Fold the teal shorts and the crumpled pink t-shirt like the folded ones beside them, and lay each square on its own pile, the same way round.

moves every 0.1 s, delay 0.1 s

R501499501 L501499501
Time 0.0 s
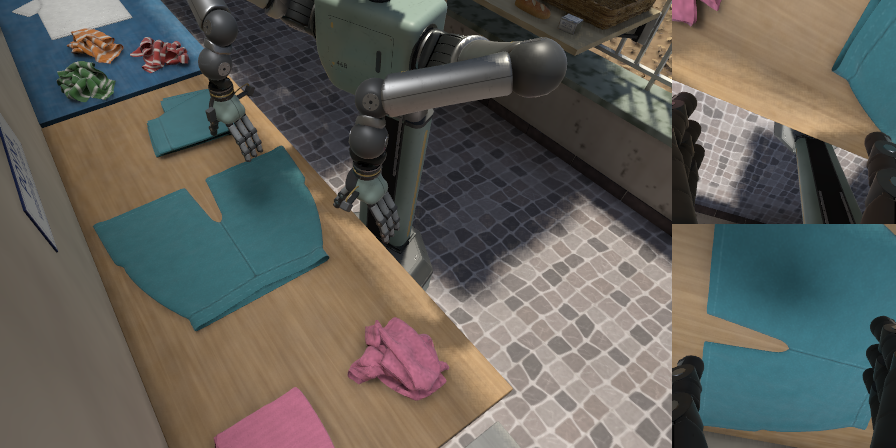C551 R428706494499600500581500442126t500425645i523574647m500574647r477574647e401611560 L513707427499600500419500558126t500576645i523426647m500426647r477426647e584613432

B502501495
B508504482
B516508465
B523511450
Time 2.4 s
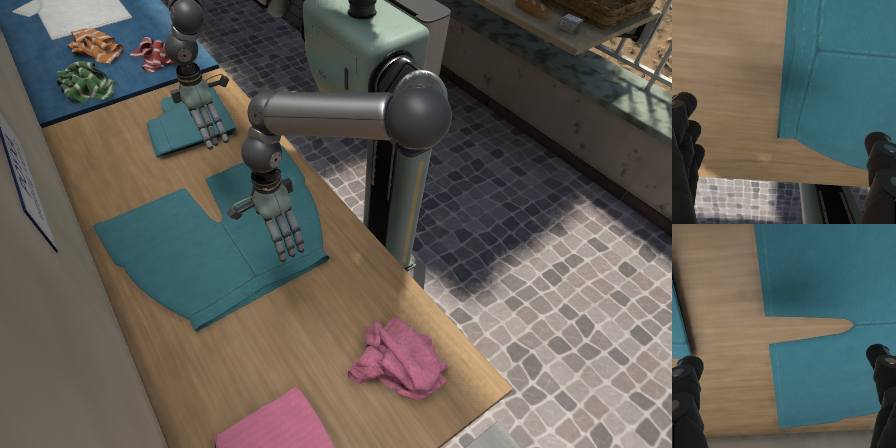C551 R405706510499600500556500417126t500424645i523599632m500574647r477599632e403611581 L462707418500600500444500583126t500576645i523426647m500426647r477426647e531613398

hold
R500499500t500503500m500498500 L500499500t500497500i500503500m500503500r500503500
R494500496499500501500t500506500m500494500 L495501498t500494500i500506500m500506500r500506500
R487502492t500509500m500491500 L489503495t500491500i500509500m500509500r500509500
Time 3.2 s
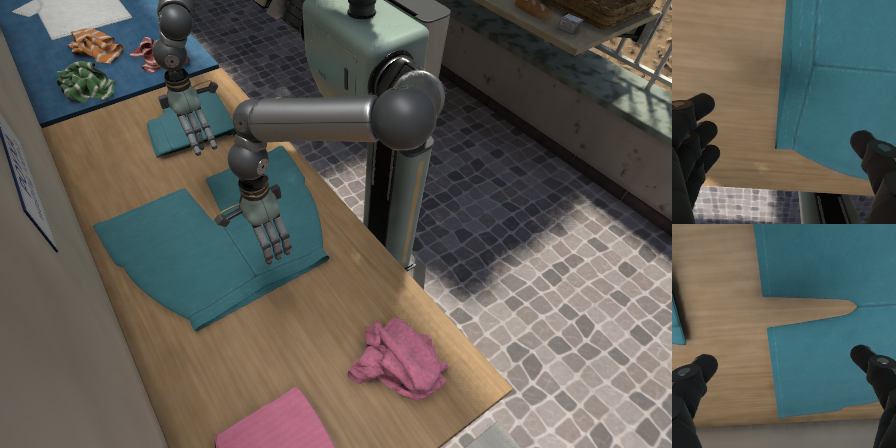C551 R396708504497600498556500417104t500438646i523602629m500560647r477602629e402612577 L455709414500600500444500583104t500563645i523440647m500440647r477440647e525614399

R476506485498500503500t500506499m500489499e497503485 L481508492t500494500i500511500m500511500r500511500
R474507484498500503500t500506500m500489500e497504484 L480508491t500493500i500511500m500511500r500511500
R473509483497500504500t500507500m500489500e496507483 L479510489t500492500i500511500m500511500r500511500
R472511482497500504500t500508500m500489500e496509482 L478511489t500492499i500511500m500511500r500511500
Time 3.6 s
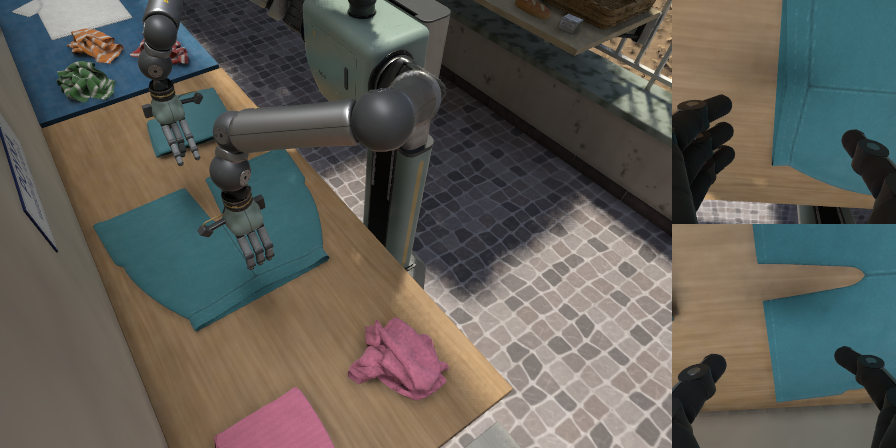C551 R385711497493600496556500417085t500444645i523602629m500547646r477602629e400614571 L446713410500600500444500583085t500556646i523453647m500453647r477453647e517615400

R471512482497500504500t500509500m500489500 L478513490t500491499i500512500m500512500r500512500
R471513481497500504500t500509499m500489500e492518482 L478513490t500490500i500511500m500511500r500511500
R470514482497500504500t500509500m500495500e491522482 L477514490t500490500i500505500m500505500r500505500e476517503
R471515482498500504500t500509500m500495500 L478515490t500490500i500504500m500504500r500504500e477520503
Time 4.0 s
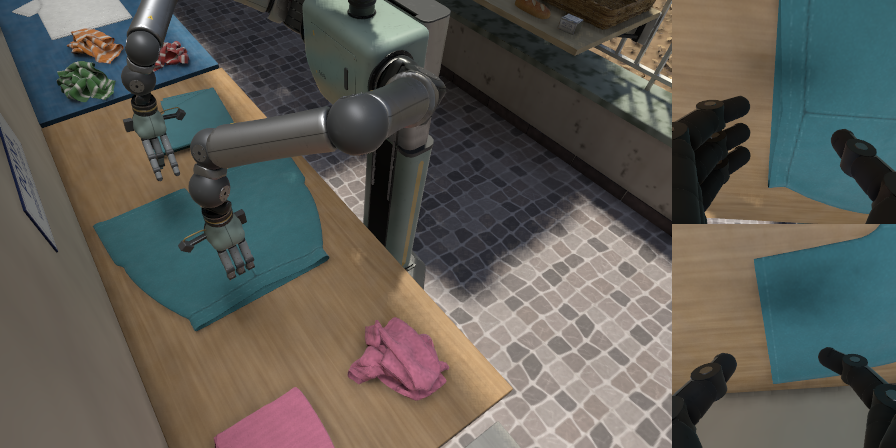C551 R372717488488599492556500417063t500453645i523602629m500534647r477602629e398619564 L436719405500600500444500583062t500546645i523466647m500466647r477466647e508619402

R471516482497500504500t500509500 L479517490t500490500
R472516481497500505500t500510500 L480516490t500493500i500501500m500501500r500501500
R473517483497500505500t500504500i500499501m500492499r500499501 L481517491t500491499i500507499m500507499r500507499
R474517483497500504500t500501500i500501500m500499500r500501500e497524480 L482517492t500499500i500501500m500501500r500501500e478521507
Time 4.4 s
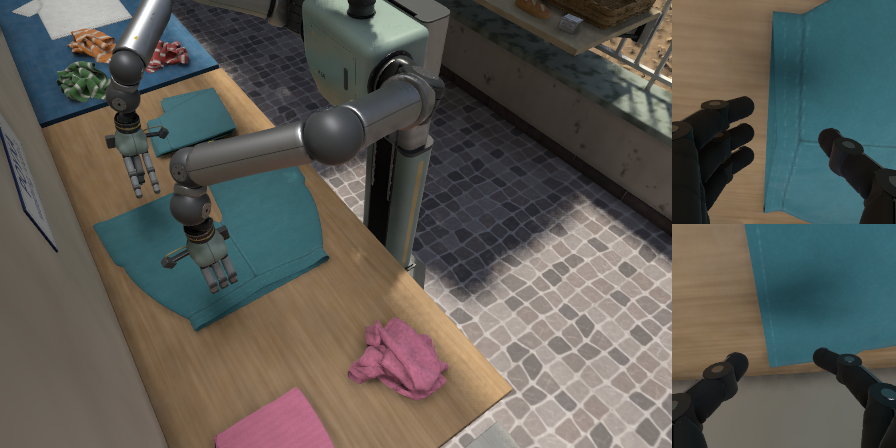C551 R358724479482598488556500417050t500463645i523602629m500531647r477602629e396626556 L426726400500600501444500583050t500536645i523468647m500468647r477468647e498626404

R474518483497500504500t500502500m500501500e497527480 L482517492t500497500e479525507
R475519484497500504500t500504500 L483518492i500498500m500498500r500498500
R477519485498500504500 L485519493
R479520487498500504500 L487519494
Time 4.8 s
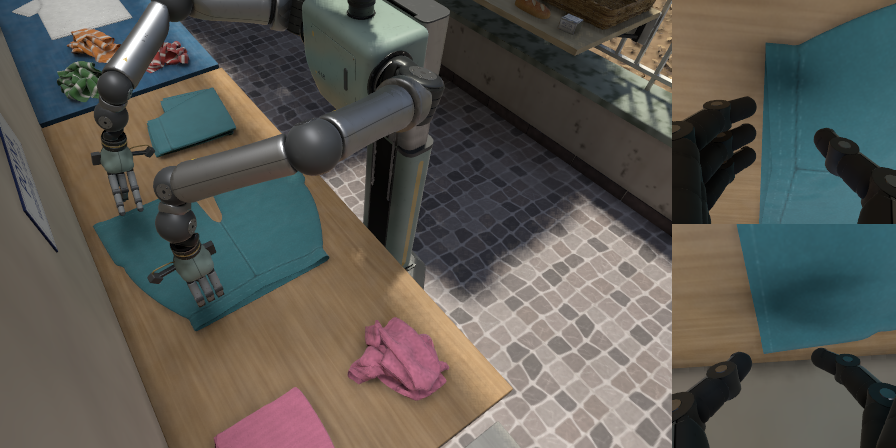C551 R347733472477596484556500417047t500465645i523602630m500530646r477602630e395636548 L418735396500600501444500583045t500533645i523470647m500470647r477470647e489635407

R481521487498500504500 L488519494
R482521488498500503500 L489518495
R483520489498500503500e504530481 L490517496e483525512
R485520491498500503500 L491517496e483525514
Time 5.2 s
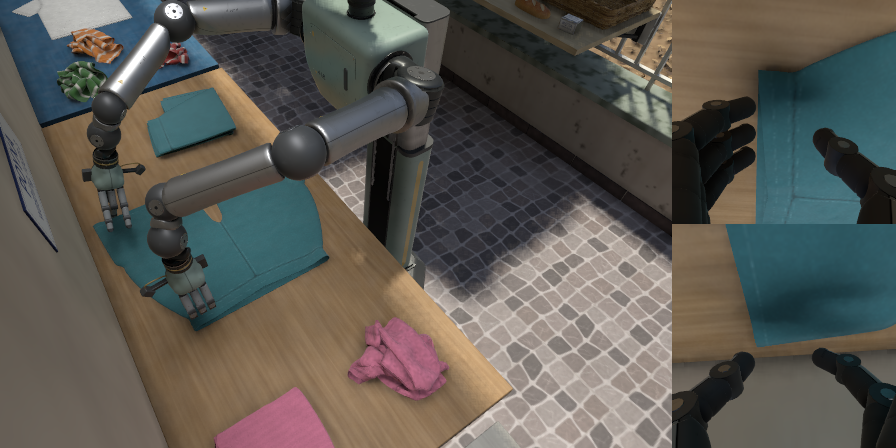C551 R337743465473594482556500417045t500467645i523602630m500530646r477602630e397649537 L412744393500600501444500583045t500533645i523470647m500470647r477470647e481645413

R487519492498500503500 L493517497e485524515
R489516492 L494515497499501500500e484520515
R491513494498500502500 L496513498
R494510495 L496509499
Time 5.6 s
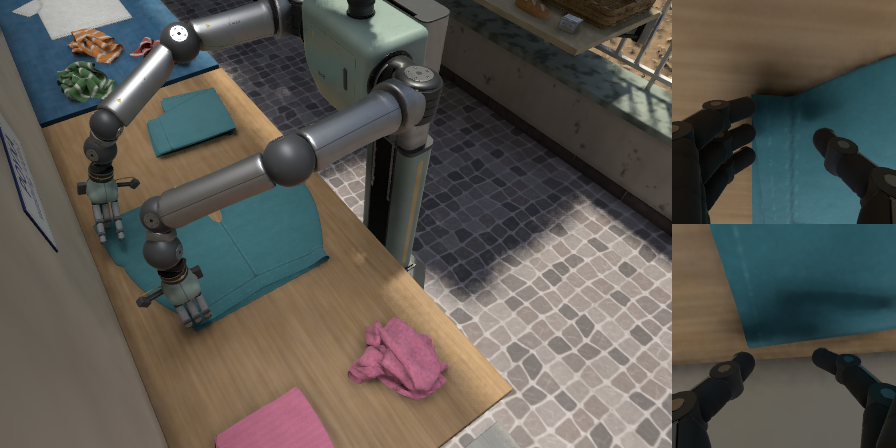C551 R332750461471593480556500417045t500467645i523602630m500530646r477602630e399656532 L409751391500600500444500583045t500533645i523470647m500470647r477470647e477651416

R497505499 L499505500
R501501501500500501500 L501500501
R502499502
hold
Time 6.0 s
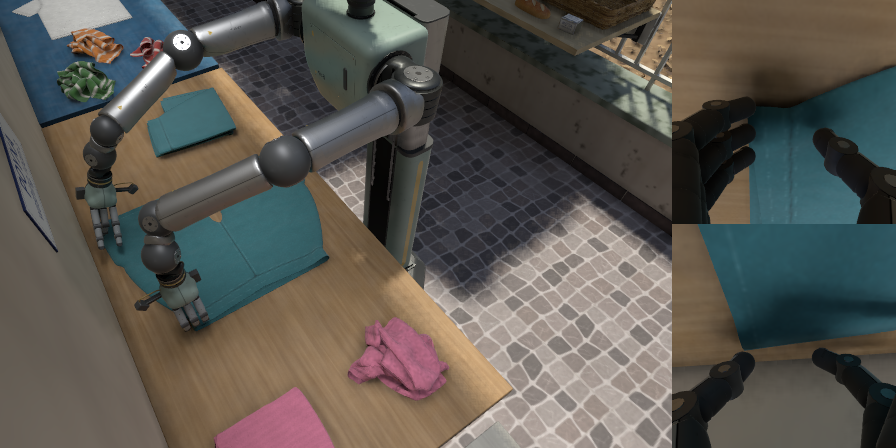C551 R330753460469593479556500417045t500467645i523602630m500530646r477602630e400660529 L408753391500600500444500583045t500533645i523470647m500470647r477470647e474654419

hold
hold
R502499503 L503499502
R503498504 L504498502
L504498502
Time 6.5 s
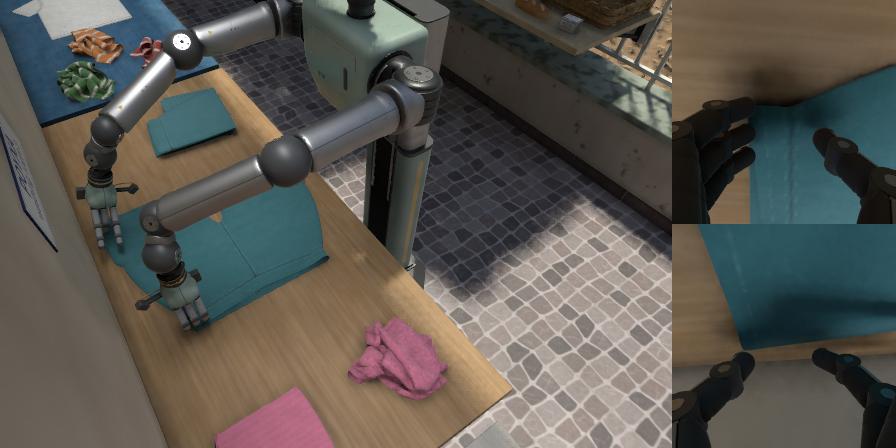C551 R330753460469593479556500417045t500467645i523602630m500530646r477602630e400660529 L408753391500600500444500583045t500533645i523470647m500470647r477470647e475654418

R503498502
hold
hold
R501501501 L503501502
R500503501 L503503504
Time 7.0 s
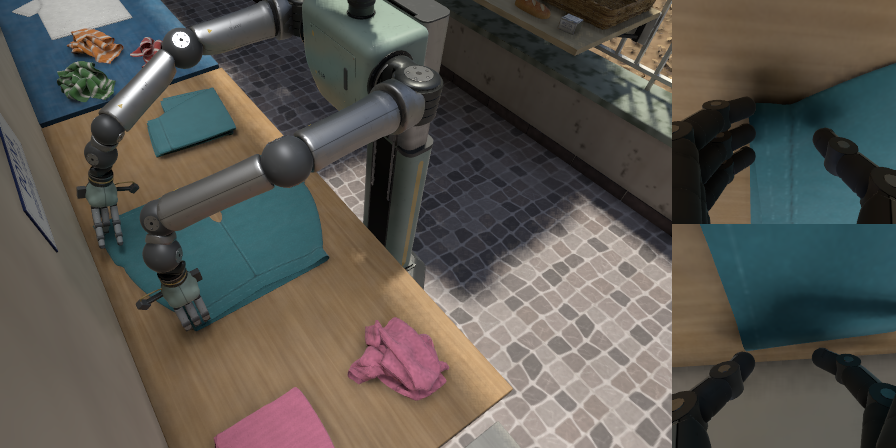C551 R330752461469593479556500417045t500467645i523602630m500530646r477602630e400659530 L408752391500600500444500583045t500533645i523470647m500470647r477470647e475654418

R500505501 L504504504
R500506501 L504505504
R501506501 L503507504
R502506501 L503508503
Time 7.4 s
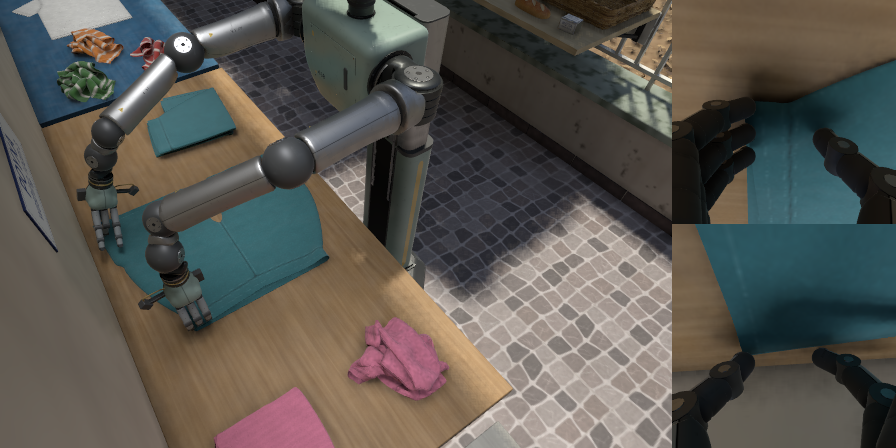C551 R329755461469593479556500417045t500467645i523602630m500530646r477602630e401662529 L409754392500600500444500583045t500533645i523470647m500470647r477470647e476654417

R502507501 L503507502
R502507502 L502506501
R502505502 L502505501
R502503502 L502504501
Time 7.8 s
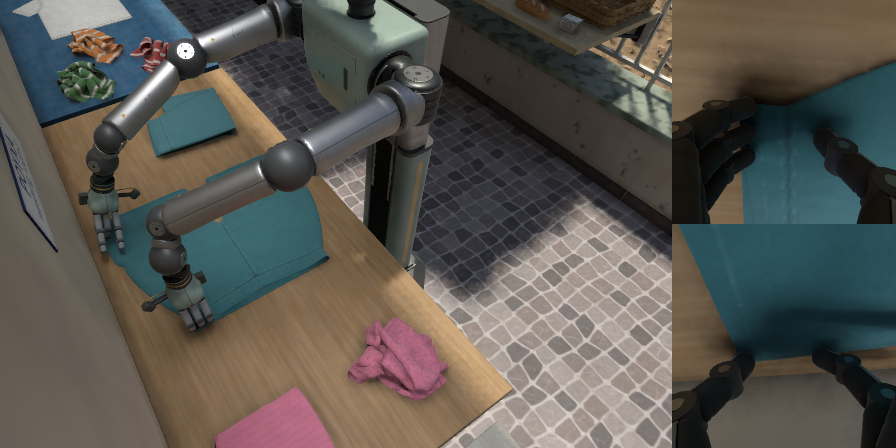C551 R329758460469593479556500417045t500467645i523602630m500530646r477602630e402664527 L409758393500600500444500583045t500533645i523470647m500470647r477470647e475656417

R502501502 L502502501
hold
hold
R503502501t500504500i500501499m500497500r500501499 L501502502t500496500i500503500m500503500r500503500
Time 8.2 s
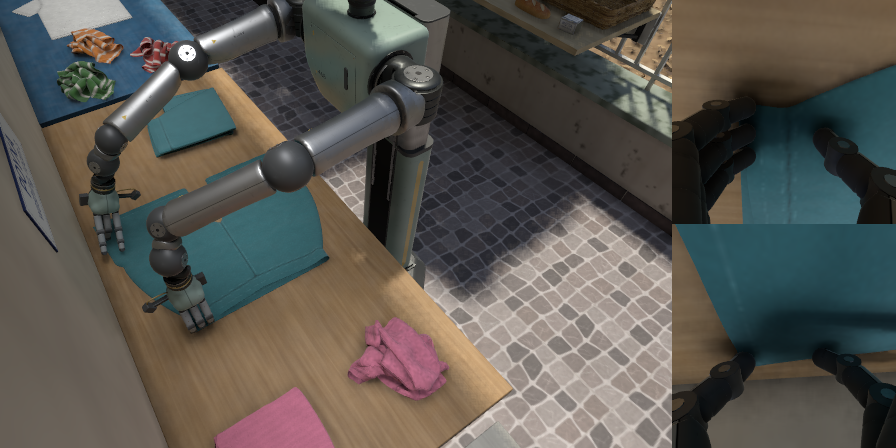C551 R329759460469593479556500417045t500468645i523602630m500530646r477602630e402665526 L409759393500600500444500583045t500533645i523470647m500470646r477470646e475657418

R503503500t500505500m500496500 L501503503t500495500i500505500m500505500r500505500
R504502499m500495500 L500503504t500495500
R504503499t500505500 L500503504t500494500i500505500m500505500r500505500
R504503499t500505500m500496500 Lt500494500i500505500m500504500r500505500
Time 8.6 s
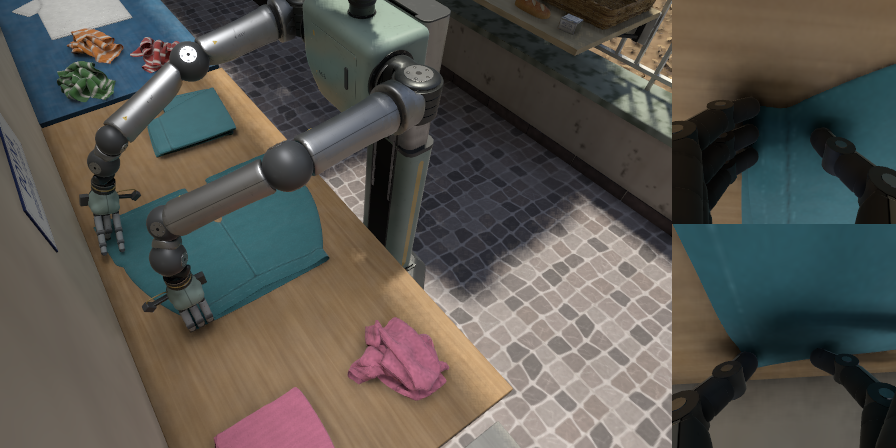C551 R330759460469593479556500417040t500470645i523601631m500528646r477601631e403666526 L409759393500600500444500583039t500530645i523473647m500473646r477473646e475658418

Rt500505500m500496500 L500503504t500494500i500505500m500504500
R504503499t500505500m500496500 L500503504t500494499i500505500m500504500r500504500
R504503499t500505500m500496500 L500503504t500494499i500505500m500504500r500504500
R504503499t500505500m500496500 Lt500494500i500505500m500504500r500504500
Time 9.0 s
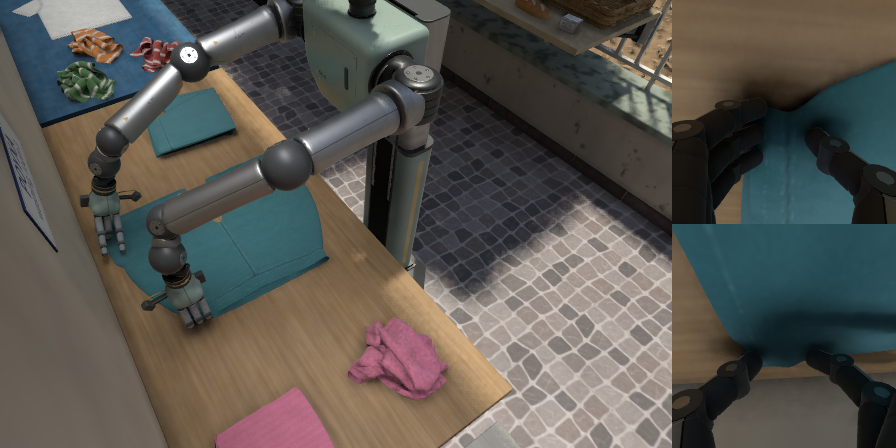C551 R330759459469593479556500417033t500474645i523601631m500524646r477601631e403666525 L408759394500600500444500583031t500525645i523479647m500477646r477476646e474658419

R504503499t500505500m500496500 L501502503i500505500m500504500r500504500
R504503499t500505500m500496500 L500502504t500495500i500505500m500504500r500504500
R505503499t500505500m500496500 L500503504t500500499i500505500m500504500r500504500
R505503499t500505500m500496500 L500503504t500501500i500505500m500504500r500505500
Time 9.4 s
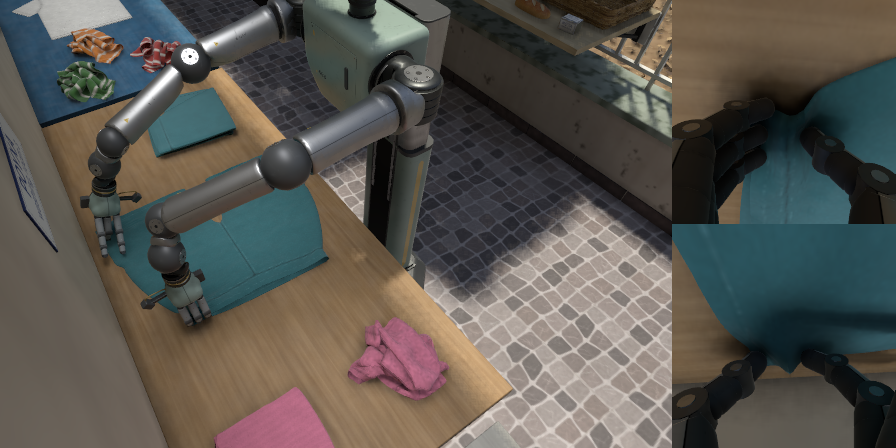C551 R331759458468593479556501417025t500478645i523601631m500521646r477601631e404666524 L408759395500600500444500583024t500521645i523484647m500480646r477480646e474658420

R505503499t500505500m500496500 L500503504i500505500m500504500
R505503498t500505500m500496500 L500503505i500505500m500504500r500505500
Rt500505500m500496500 L500503505i500506500m500504500r500505500
R504503500t500505500m500496501 Li500506500m500504500
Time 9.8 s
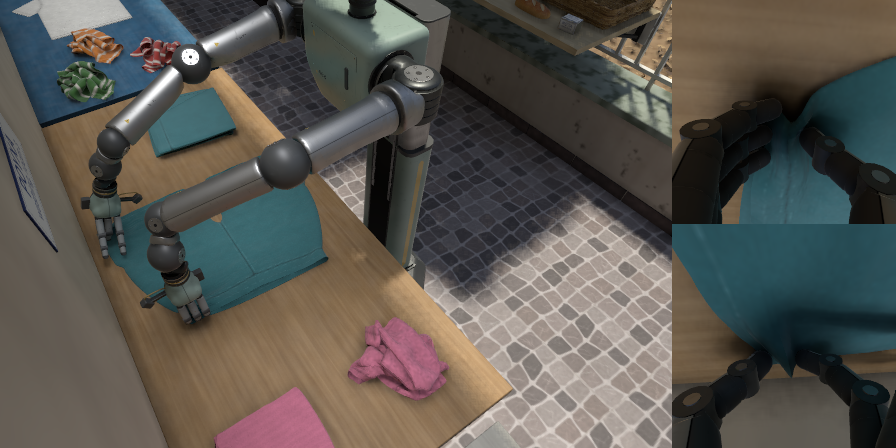C551 R331759457468593479556501417016t500482645i523601631m500516646r477601631e405667523 L407759396500600499444501583020t500521645i523490647m500483646r477483646e473658420

Rt500505500m500496501 Li500506499m500504500r500505500
Rt500505500m500495500 Li500506499m500504500r500505500
Rt500505500m500494500 Li500505500m500504500r500505500
Rt500505500m500494500 Lm500504500r500505500
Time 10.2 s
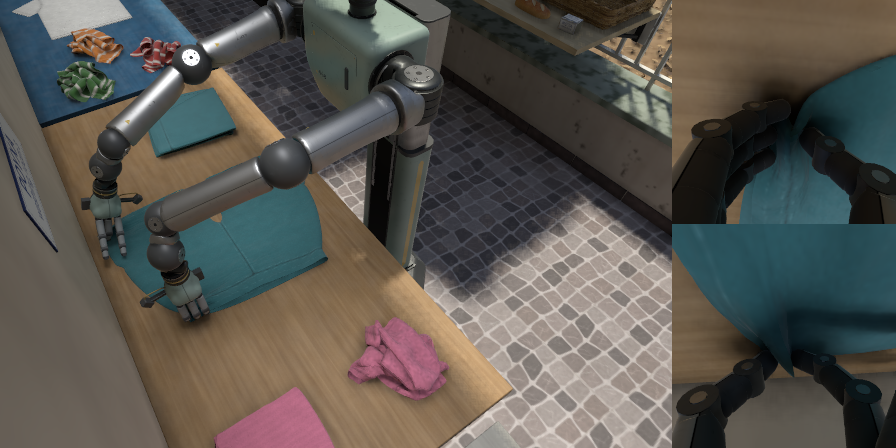C551 R332759456469593479556500417007t500487645i523601631m500512647r477601631e405667523 L407759396500600500444501583015t500521645i523497646m500488646r477488646e473658420

Rt500503500m500494500 Lm500504500r500505500
Rt500506498m500490496 Lm500504500r500505500
Rt500519491i500499501m500472484r500499501 Lm500504500r500505500
Rt500530482i500496503m500458469r500496503 Lm500504500r500505500
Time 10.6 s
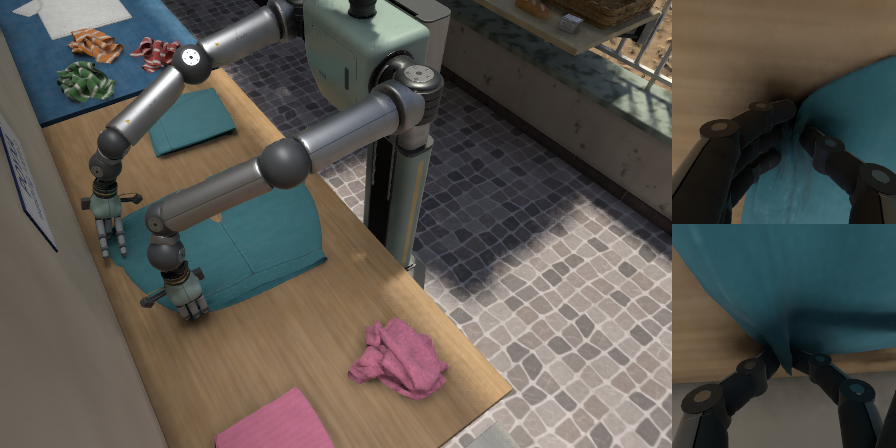C551 R332759456469593479556500417004t500488646i523601631m500510648r477601631e405666523 L407759396500600500444501583012t500522645i523499647m500492646r477492647e473658420

Rt500533479i500493506m500455465r500493506 Lm500504500r500505500
Ri500493505m500456465r500493505 Lm500504500r500505500
Ri500494505r500494505 Lm500505500
Ri500493505r500493505 Lm500505500
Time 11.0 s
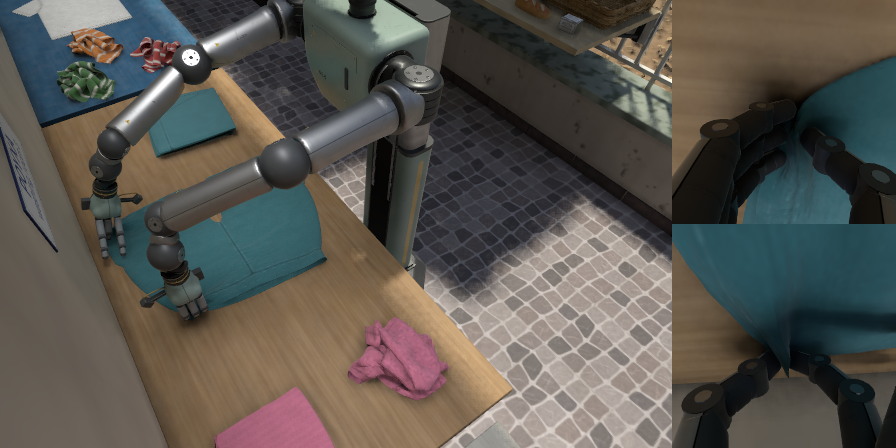C551 R332759456469593479556500417001t500489645i523594637m500508646r477594637e405667523 L407759396500600500444500583009t500522645i523500647m500495647r477497647e473658420

Ri500493504r500493504 Lt500491497i500504498m500503498r500504498
Ri500496503r500496503 L500503503t500479492i500510495m500509495r500510495
Ri500496503r500497502 Lt500469484i500516491m500514491r500515491
Ri500495503r500497502 Lt500470484i500514492m500515492r500514492
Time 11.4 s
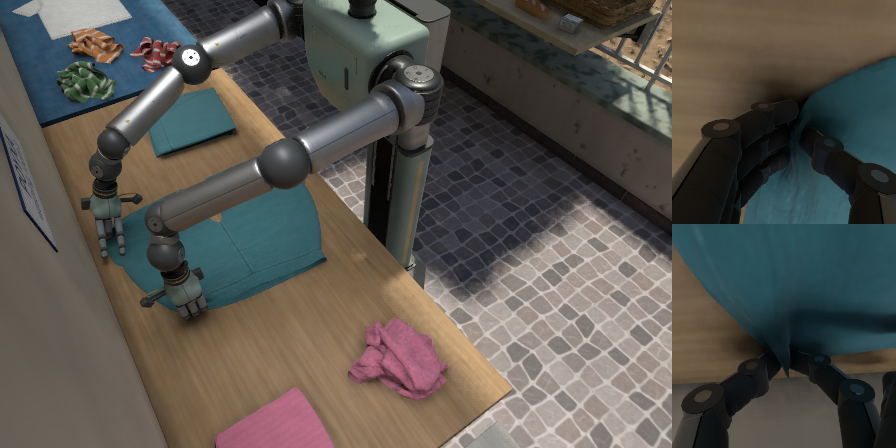C551 R332759456469593479556500417001t500489645i523590639m500508646r477587641e405667523 L407759396500600500444500583003t500518644i523503645m500498646r477501645e473658421

Ri500498501r500499500 Li500509495
Li500503498r500508496
Ri500496502r500499500
Ri500495503r500496502
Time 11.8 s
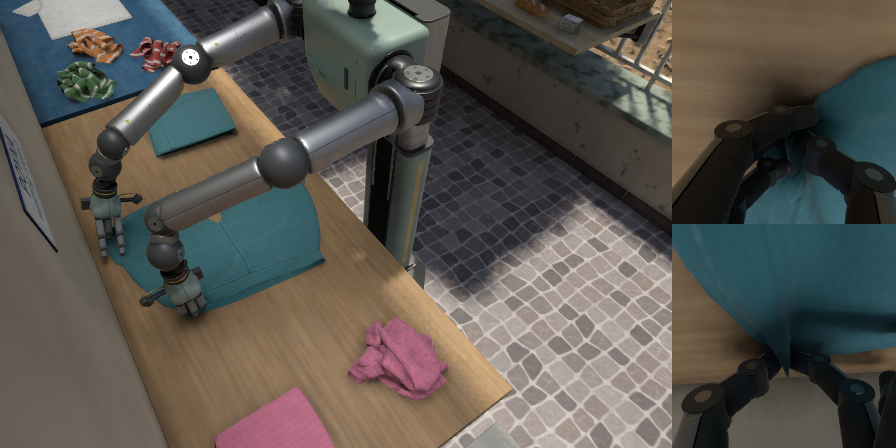C551 R332759456469593479556500417001t500489645i523590639m500508646r477586642e405667523 L407759397500600500444500583001t500514643i523515639m500496646r477508642e473658421

R503499502i500494504r500495502 L503499500m500518492
R503492502i500493504r500496502 L503495500
R502485503i500495503r500496502 L503490500
R503478503i500498501r500496501 L504486501m500519491
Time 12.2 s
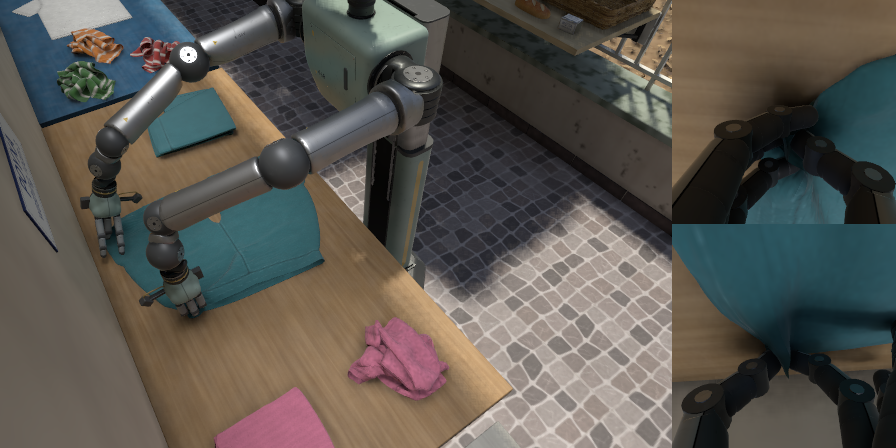C551 R332757456469593479556500417001t500489645i523585642m500508646r477581644e404665524 L407758397500600500444500583000t500513642i523514639m500495646r477509642e473657420

R504473504i500498501r500497501 L505483501
R505472504 L505482502t500476486i500501500m500520490r500506497
R506471505 L505482503
R508471506i500498501 L506482503m500521490
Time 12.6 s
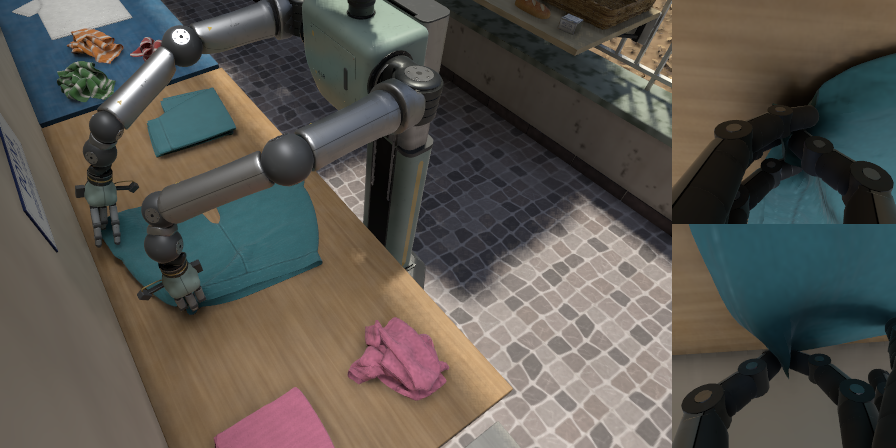C551 R333746457469593479556500417001t500489645i523582643m500508646r477578645e400657529 L408751397500600500444500583000t500511642i523515639m500494647r477511641e476652417

R510470508 L507481504
R512470508 L508480505
R514469510 L510481505
R516469510 L511482506m500523489
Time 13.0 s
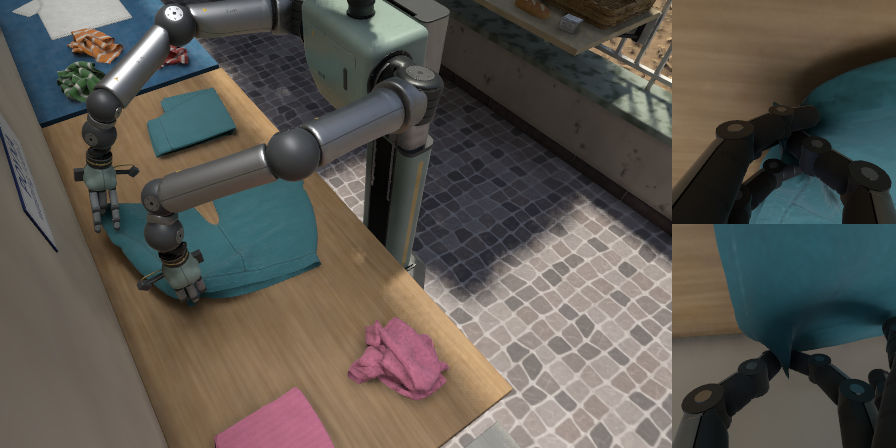C551 R337734460469593479556500417001t500489645i523581644m500508646r477578645e397647537 L410743399500600500444500583000t500509642i523515639m500492648r477513640e479646414

R517472511 L511482507
R517474511 L511483507
R517476512e500482514 L511485507
R517477512 L511486507
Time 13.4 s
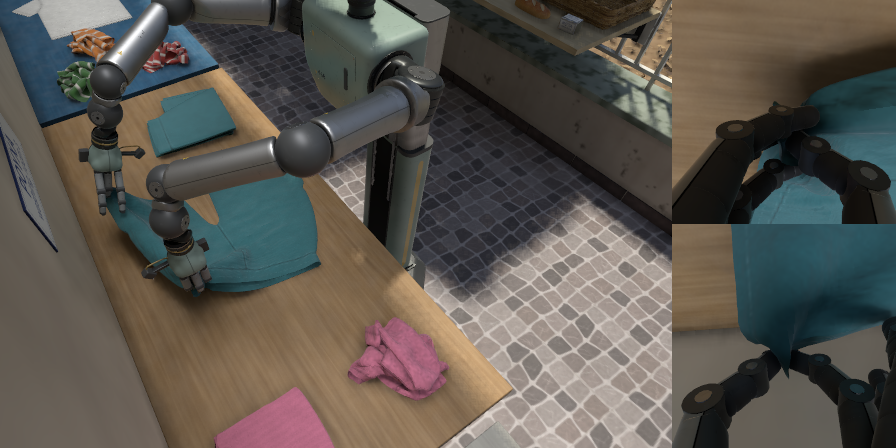C551 R345721465469593479556500417001t500489645i523581644m500508646r477578645e395635548 L415735402500600500444500583000t500509641i523515639m500492648r477513640e485638410

R518479511 L512487507
R517482511 L512489507
R515485510 L510491507
R513489509 L508493506
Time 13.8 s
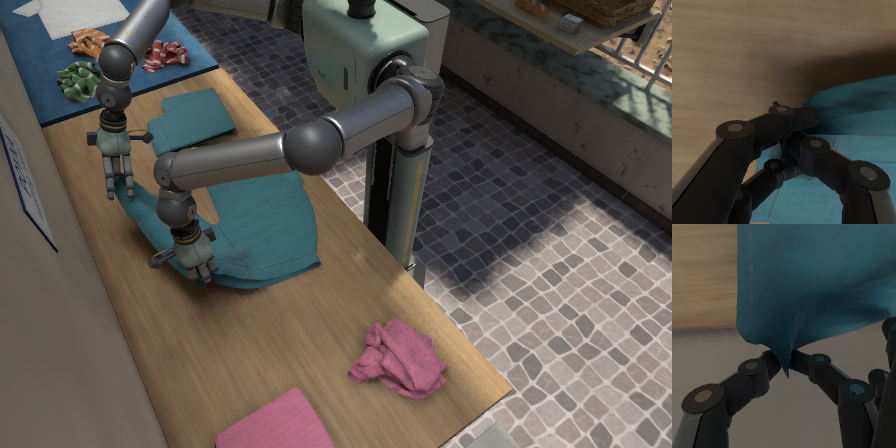C551 R351713469469593479556500417001t500489645i523581644m500508646r477578645e395631554 L419731404500600500444500583000t500509641i523515639m500492648r477513640e489635407

R509492506 L506494504
hold
R502498501 L502499500
hold
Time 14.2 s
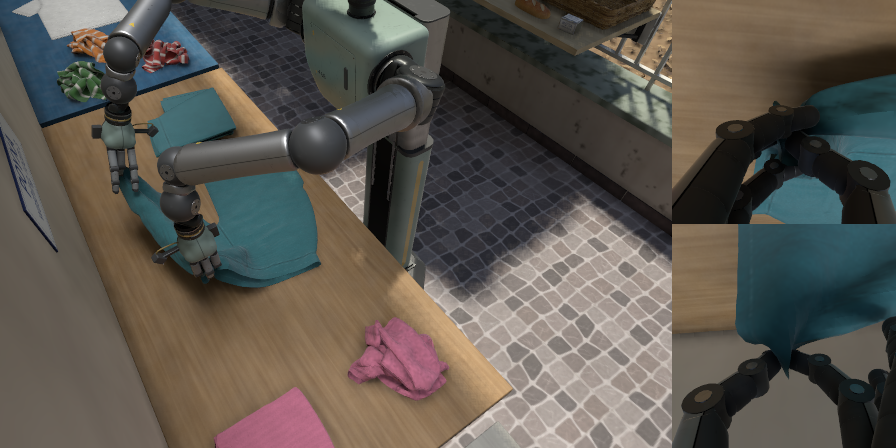C551 R354711471469593479556500417001t500489645i523581644m500508646r477578645e395629557 L420729405500600500444500583000t500508641i523515639m500492648r477513640e491634406

hold
hold
hold
hold
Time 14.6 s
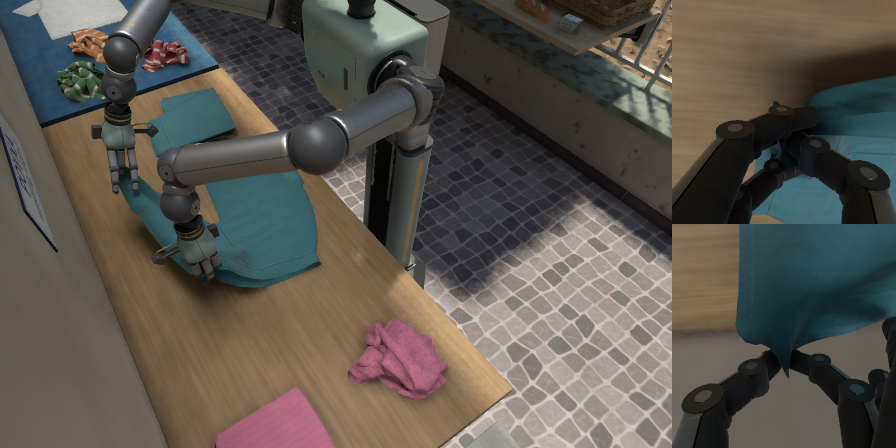C551 R354711471469593479556500417001t500489645i523581644m500508646r477578645e395629557 L420730405500600500444500583000t500508641i523515639m500492648r477513640e491634406

hold
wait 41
B498500500
B489500500
B474500500
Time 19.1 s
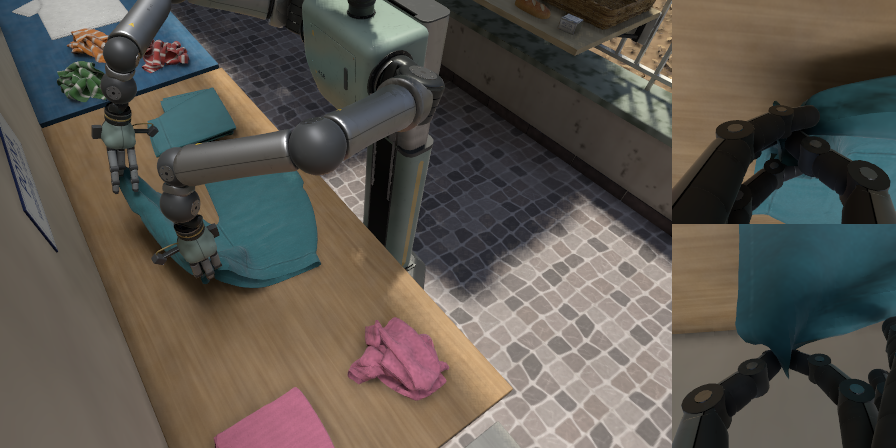C551 R354711471469593479556500417001t500489645i523581644m500508646r477578645e395629557 L420730405500600500444500583000t500508641i523515639m500492648r477513640e491634406

B460500500
B449500501
B444500501
B444500501
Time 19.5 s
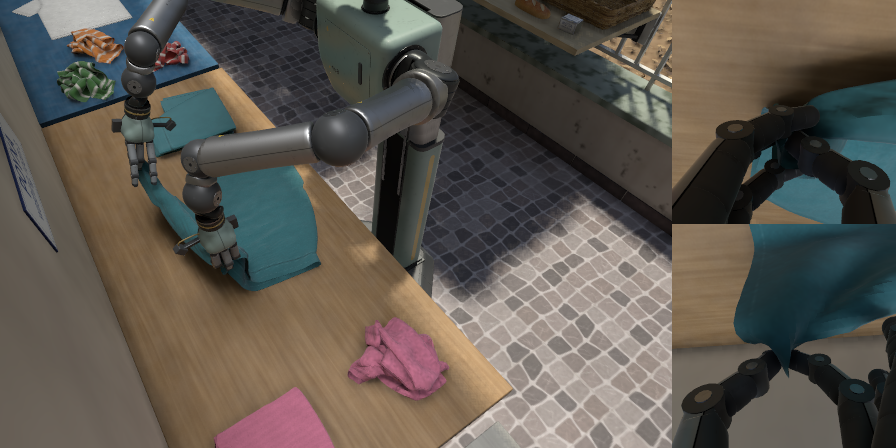C551 R370710482469593479556500417001t500489645i523581644m500508646r477578645e413628570 L436729416500600500444500583000t500508641i523515639m500492648r477514639e510634418

B452500500
B463500500
B478500500
hold
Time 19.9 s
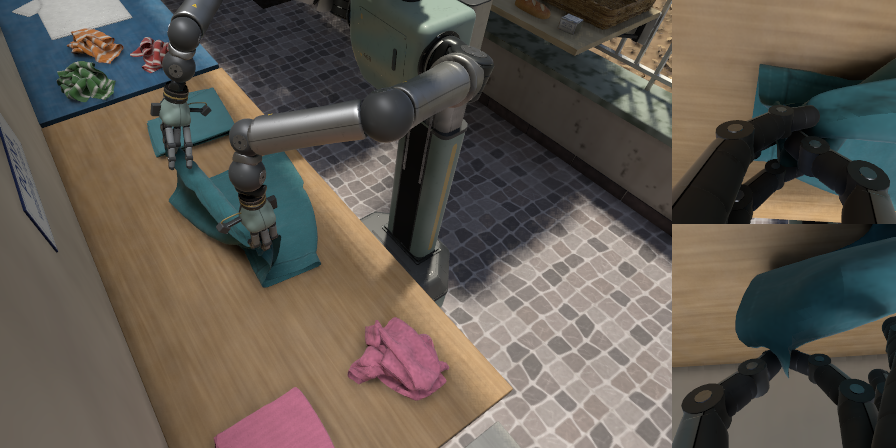C551 R385710492469593479556500417001t500489645i523581644m500508646r477578645e426629577 L452729426500600500444500583000t500508641i523515639m500492648r477514639e522634427

hold
hold
hold
hold
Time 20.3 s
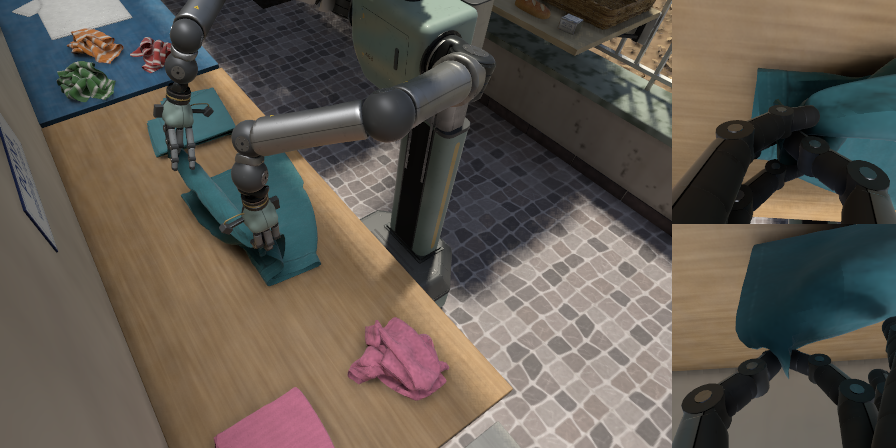C551 R385712492469593479556500417001t500489645i523581644m500508646r477578645e427629578 L452730426501600500444500583000t500508641i523515639m500491648r477514639e523634428

hold
hold
hold
hold
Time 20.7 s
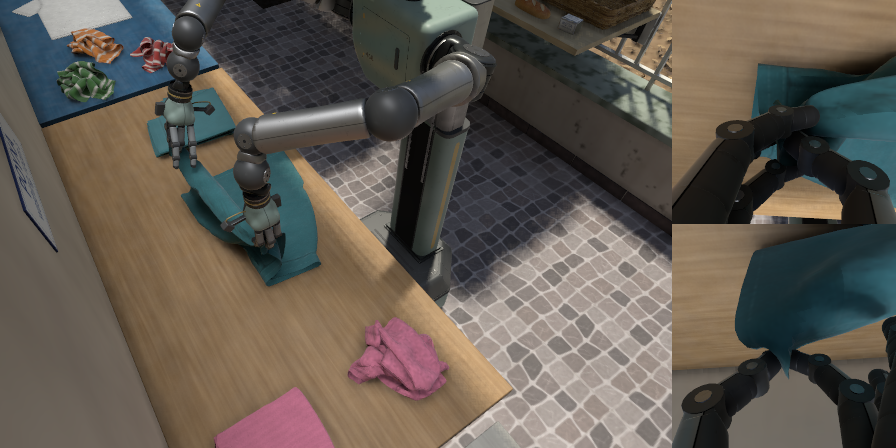C551 R387710493469593479556500417001t500489645i523581644m500508646r477578645e427629579 L453729427500600500444500583000t500508641i523515639m500491648r477514639e524634428

hold
hold
hold
hold
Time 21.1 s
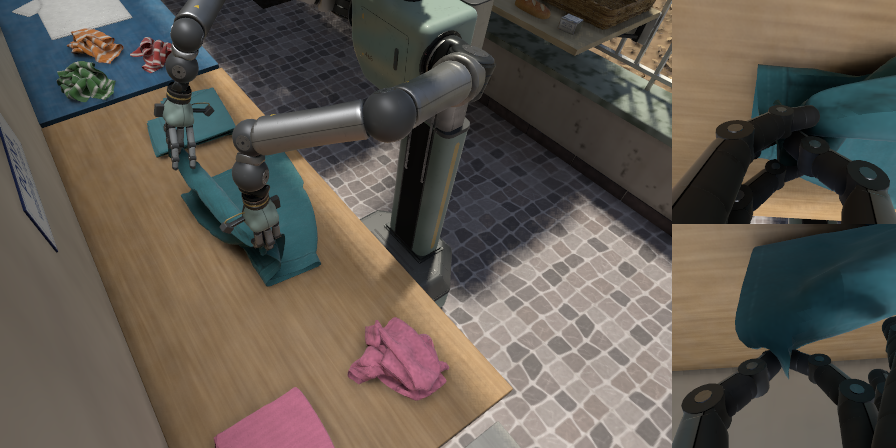C551 R386711493469593479556500417001t500489645i523581644m500508646r477578645e427629578 L453730427500600500444500583000t500508641i523515639m500491648r477514639e524634428

hold
hold
hold
hold
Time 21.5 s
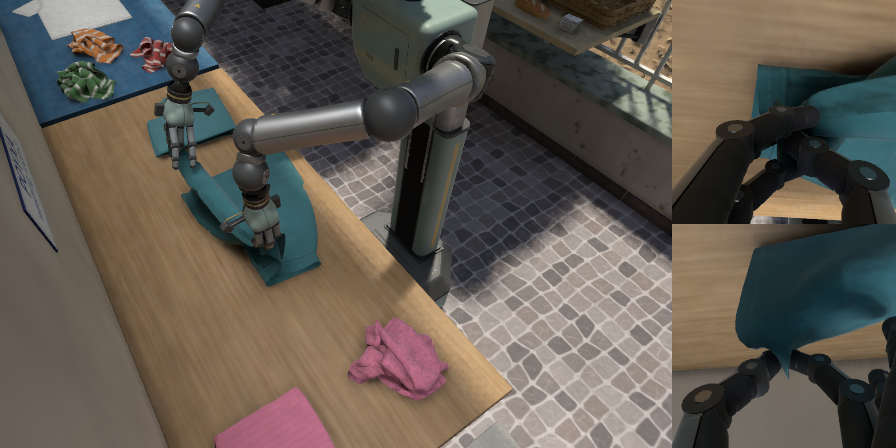C551 R386711493469593479556500417001t500489645i523581644m500508646r477578645e427629578 L453730427500600500444500583000t500508641i523515639m500491648r477514639e524634428

hold
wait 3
R508499505 L504500503499500501500
R517500510 L507501505499500502500
R522500514 L510502506499500502500
